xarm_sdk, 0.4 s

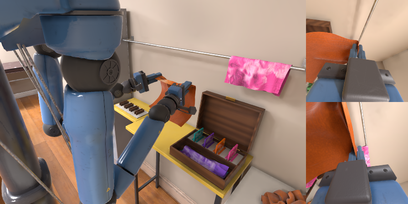R 519 -91 421, 94 26 21, -20 -6 98, 6. L 501 85 421, 93 -28 21, -20 6 98, 6. Base. Camera -46 -568 693, 55 71 -44, 79 -61 1
right.set_servo_cartesian([518.7, -91.0, 420.8, 77.8, 0.0, 105.7])
right.set_gripper_position(56)
left.set_servo_cartesian([501.4, 85.1, 420.8, 77.6, 0.1, 73.1])
left.set_gripper_position(56)
base.move(0.0, 0.0, 0.0)

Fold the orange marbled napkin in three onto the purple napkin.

right.set_servo_cartesian([525.6, -90.2, 417.9, 78.1, 0.0, 105.7])
right.set_gripper_position(0)
left.set_servo_cartesian([508.1, 85.8, 417.9, 77.9, 0.2, 73.0])
left.set_gripper_position(0)
base.move(-5.8, -0.5, -0.1)
